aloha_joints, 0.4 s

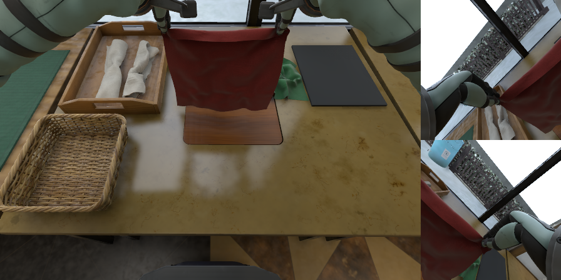R joints 81 49 -34 113 78 -121 100, 607 -133 265, 30 0 -95, 95 -1 30, 0, tips 11 30 106, 15 40 104, 5 40 106. L joints 90 48 -45 110 79 -118 106, 609 90 264, 30 0 -96, -96 0 -30, 0, tips 13 -33 106, 19 -41 105, 5 -39 106. Torso joints 143. Base. Head 0 43. Camera 210 0 486, 52 0 -85, 0 -100 0
[1.572, 0.835, -0.793, 1.918, 1.384, -2.052, 1.846, 0.00, 0.013, -0.033, 0.106, 0.019, -0.041, 0.105, 0.005, -0.039, 0.106, 1.417, 0.858, -0.599, 1.977, 1.370, -2.109, 1.743, 0.00, 0.011, 0.030, 0.106, 0.015, 0.040, 0.104, 0.005, 0.040, 0.106, 0.143, 0.000, 0.000, 0.000, 0.000, 0.752]

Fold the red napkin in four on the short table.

[1.575, 0.836, -0.793, 1.923, 1.381, -2.055, 1.850, 0.00, 0.014, -0.051, 0.099, 0.017, -0.032, 0.101, 0.003, -0.033, 0.102, 1.416, 0.861, -0.597, 1.982, 1.364, -2.107, 1.742, 0.00, 0.014, 0.048, 0.099, 0.017, 0.029, 0.100, 0.004, 0.035, 0.103, 0.143, 0.000, 0.000, 0.000, 0.000, 0.751]
